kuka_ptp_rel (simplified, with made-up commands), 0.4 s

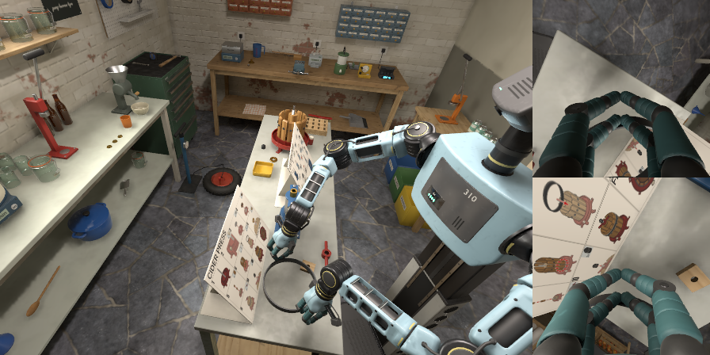R joints 55 33 -79 83 -128 67 41, 543 -148 136, 25 4 -97, -95 -20 -25, 0, tips 19 -6 130, 19 7 131, -19 6 130, -19 -7 130. L joints 52 24 -80 88 -139 80 77, 494 83 135, 25 7 -97, 95 20 25, 0, tips 19 5 130, 19 -8 130, -19 -7 130, -19 6 130. Torso joints 923. Base. Camera 737 396 1022, -18 -73 -66, -98 19 6

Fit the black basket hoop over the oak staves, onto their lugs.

R: PTP_REL {A1 6.67, A2 1.34, A3 3.97, A4 0.72, A5 6.59, A6 7.07, A7 -5.32}
R: GRIP(0.2)
L: PTP_REL {A1 6.56, A2 -2.47, A3 4.40, A4 0.61, A5 5.25, A6 8.45, A7 -0.47}
